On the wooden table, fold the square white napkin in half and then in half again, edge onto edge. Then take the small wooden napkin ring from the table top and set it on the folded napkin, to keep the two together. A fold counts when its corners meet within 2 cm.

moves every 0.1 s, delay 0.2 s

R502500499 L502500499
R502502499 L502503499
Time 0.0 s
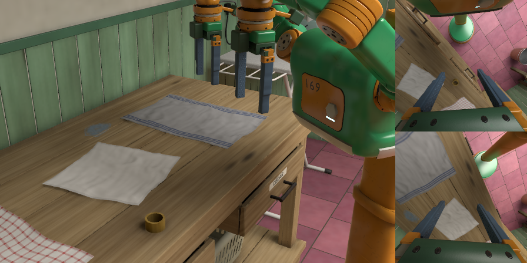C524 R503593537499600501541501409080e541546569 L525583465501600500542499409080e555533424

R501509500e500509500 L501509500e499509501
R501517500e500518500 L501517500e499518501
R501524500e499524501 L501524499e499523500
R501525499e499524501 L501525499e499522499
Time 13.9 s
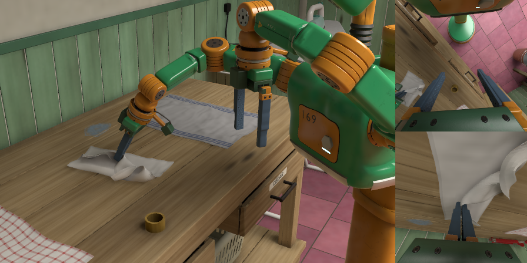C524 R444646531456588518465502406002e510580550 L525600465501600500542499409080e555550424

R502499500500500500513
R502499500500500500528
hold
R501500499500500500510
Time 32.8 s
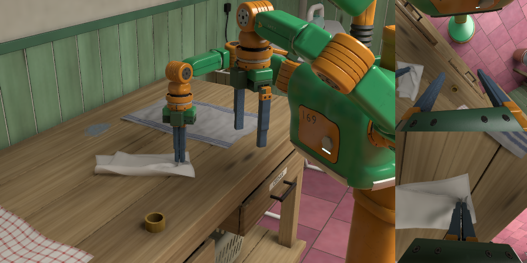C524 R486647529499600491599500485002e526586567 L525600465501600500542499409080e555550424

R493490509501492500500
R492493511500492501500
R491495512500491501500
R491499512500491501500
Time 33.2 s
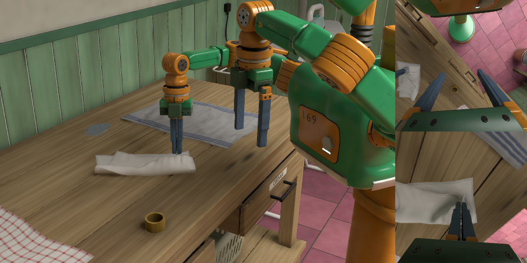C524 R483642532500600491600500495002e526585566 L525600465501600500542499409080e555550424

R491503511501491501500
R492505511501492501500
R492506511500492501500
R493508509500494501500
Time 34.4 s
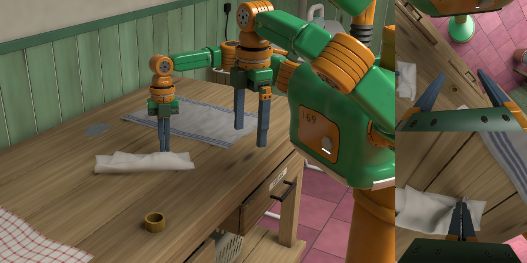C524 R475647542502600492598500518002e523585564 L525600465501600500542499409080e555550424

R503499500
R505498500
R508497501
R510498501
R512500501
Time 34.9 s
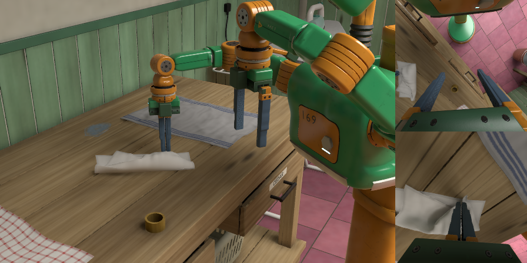C524 R477646542501600492598500518002e524585565 L525600465501600500542499409080e555550424

R511501501
R508501501
R506501501
hold
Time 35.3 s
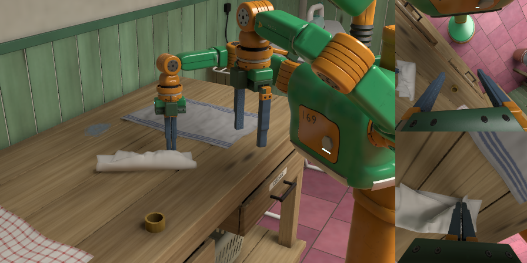C524 R480647543501600492598500518002e527586567 L525600465501600500542499409080e555550424

hold
hold
hold
hold
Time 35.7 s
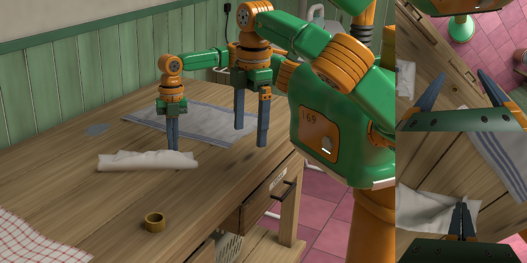C524 R481647543502600492598500518002e528586568 L525600465501600500542499409080e555550424

hold
R502500499500500501513
R502500499500500501528
R501499500
R501499500500500500517
hold
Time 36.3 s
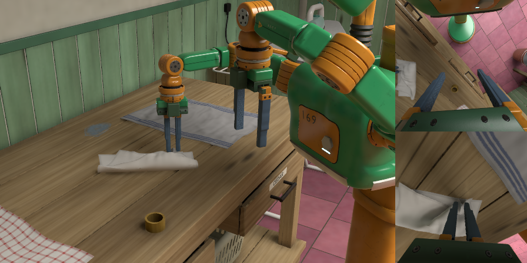C524 R481647543501600492598501518030e528586568 L525600465501600500542499409080e555550424

hold
hold
hold
R501495500
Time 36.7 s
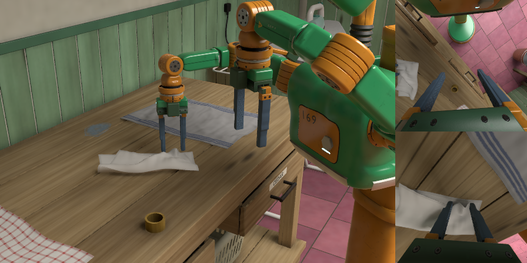C524 R481647543501600492598501518042e528586568 L525600465501600500542499409080e555550424

R501490500
R502484499
R501479499500500500503
R497477498500503500500
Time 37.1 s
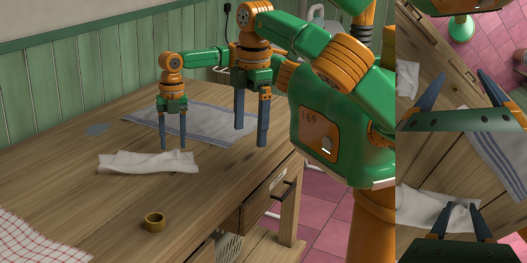C524 R481643543501600491598501518042e528586568 L525600465501600500542499409080e555550424

R493479497499507500506
R487483496498512500500
R483486496498515499506
R481487495498516500500
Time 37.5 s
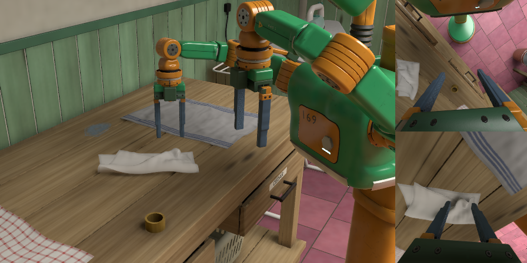C524 R479635543500600490599501511051e526585567 L525600465501600500542499409080e555550424

R482487495498516500503
R486490496498513501500
R491493497499509501500
R496497498
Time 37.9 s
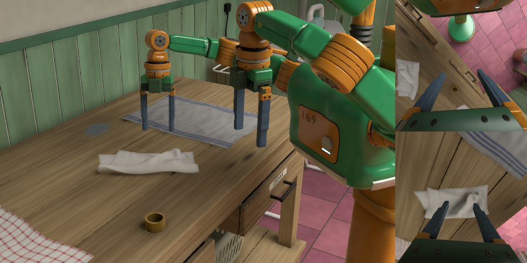C524 R470630541498599487599500486060e520581561 L525600465501600500542499409080e555550424

hold
hold
hold
R500499500499503501497
R498499500499507501492e501497500
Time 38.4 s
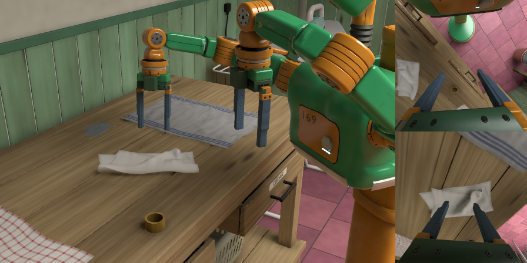C524 R469629540497599487598500482060e519581561 L525600465501600500542499409080e555550424

R495500501498512501500
R493500502498515502495
R492500502497517502500
R491500502497518502495
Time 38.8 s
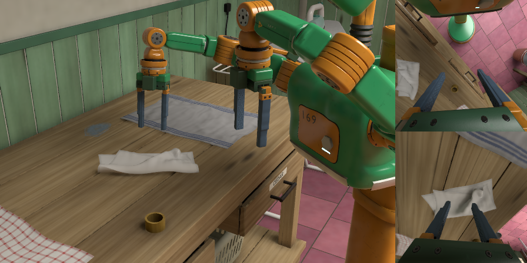C524 R466629541494599485595501470047e519581561 L525600465501600500542499409080e555550424

R491500502497518502500
R491500502498518502494
R491500502498518502500
R491500502498518502495
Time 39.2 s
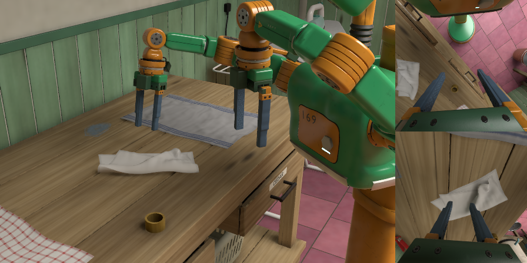C524 R463629542488598483586502449042e519581561 L525600465501600500542499409080e555550424

R491500503497517502500
R491500503497517502494
R491500503497518502500
R491500502498518502495
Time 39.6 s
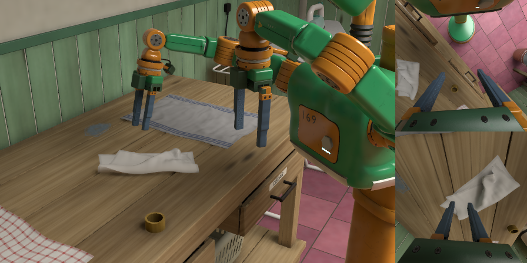C524 R458629543480597484568501427025e519581561 L525600465501600500542499409080e555550424

R491501503498518503500
R491502503498518503494
R491506504498518503500
R490511504499518504495
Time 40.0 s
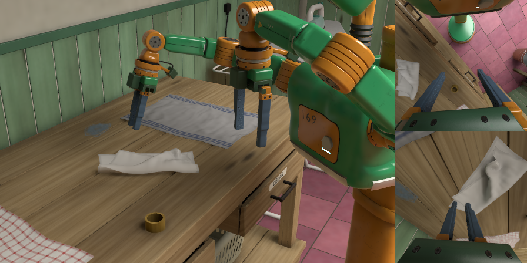C524 R453630545473595486546500411014e519582561 L525600465501600500542499409080e555550424

R490514505499518504500
R490514504499517504500
R490514504499517504500
R491513504499516504492
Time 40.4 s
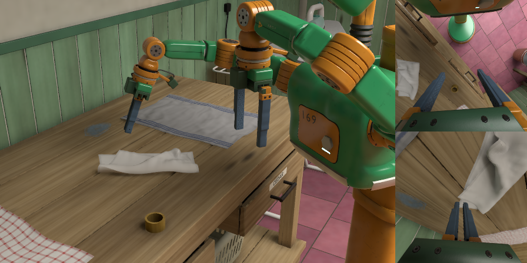C524 R448635547465594493521500402008e519584561 L525600465501600500542499409080e555550424

R493510504500513503500
R496506503500509502500
R499503501
hold
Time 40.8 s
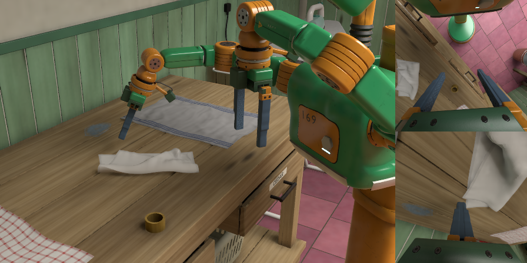C524 R444640548460592500501500400000e518585560 L525600465501600500542499409080e555550424

hold
hold
R502501499
R501504498e499498498
R500509497e498499497
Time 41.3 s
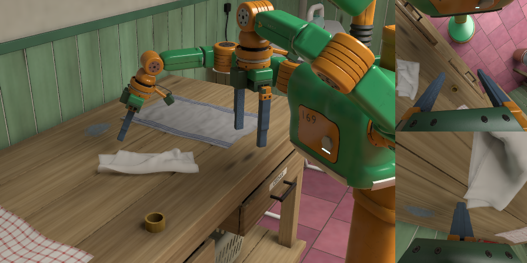C524 R444641548459591500499500400000e518585560 L525600465501600500542499409080e555550424

R500511496500500501500e498501497
R500509497
R500505498
R501502499
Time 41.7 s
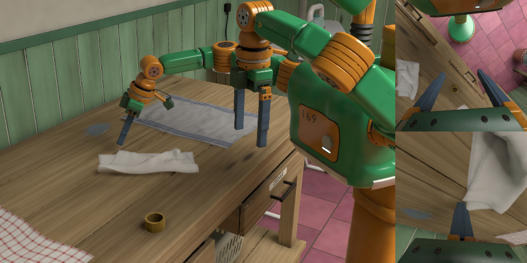C524 R443645547459591500499500400000e518585560 L525600465501600500542499409080e555550424

hold
hold
R502500499
R502502499
R502503500
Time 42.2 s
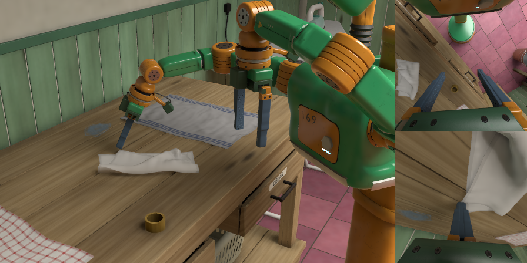C524 R443646547459591500499500400000e517585560 L525600465501600500542499409080e555550424

R501503500
R501504500
R502504499
R502504499
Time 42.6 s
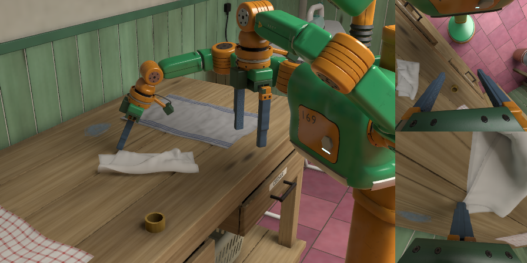C524 R443647547459591500499500400000e517586559 L525600465501600500542499409080e555550424

R502504499
R501504499
R501499500
hold
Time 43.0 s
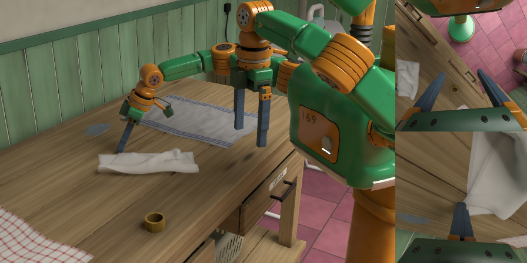C524 R443649547459591500499500400000e517586559 L525600465501600500542499409080e555550424

hold
hold
hold
hold
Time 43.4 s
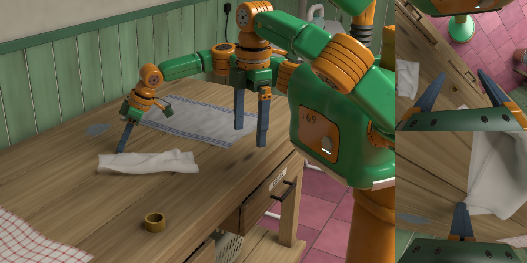C524 R443649547459591500499500400000e517586559 L525600465501600500542499409080e555550424

R501500499
R497500498
R492500498
R488501498
